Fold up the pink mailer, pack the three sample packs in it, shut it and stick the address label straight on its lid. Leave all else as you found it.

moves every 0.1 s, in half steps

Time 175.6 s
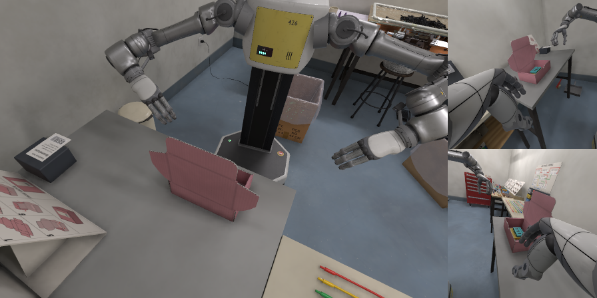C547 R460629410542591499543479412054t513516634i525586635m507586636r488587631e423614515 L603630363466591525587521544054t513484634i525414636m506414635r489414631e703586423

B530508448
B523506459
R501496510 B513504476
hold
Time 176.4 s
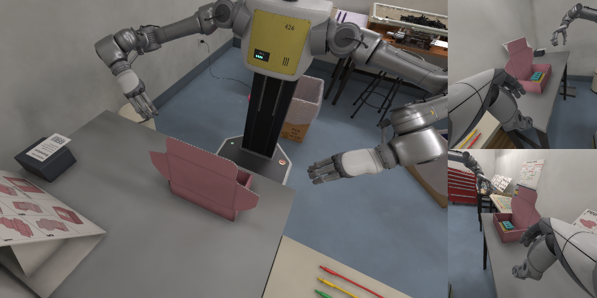C547 R447629415542591494532479408054t513516634i525586635m507586636r488587631e423614524 L583629351469591529592521533054t513484634i525414636m506414635r489414631e690586398

hold
hold
hold
hold
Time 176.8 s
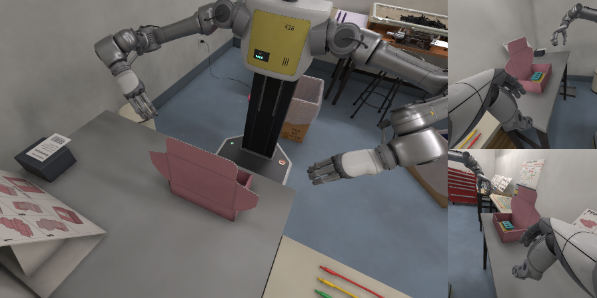C547 R447629415542591494532479408054t513516634i525586635m507586636r488587631e423614524 L583629350469591529592521533054t513484634i525414636m506414635r489414631e690586398

hold
E508501
E532504
E565508
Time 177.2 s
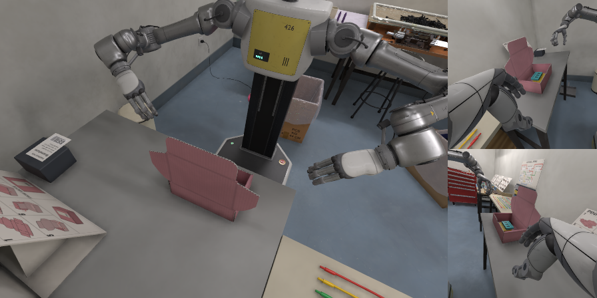C547 R447629415542591494532479408054t513516634i525586635m507586636r488587631e423614524 L583629350469591529592521533054t513484634i525414636m506414635r489414631e690586398

E594512
E606513
E598512
E570509
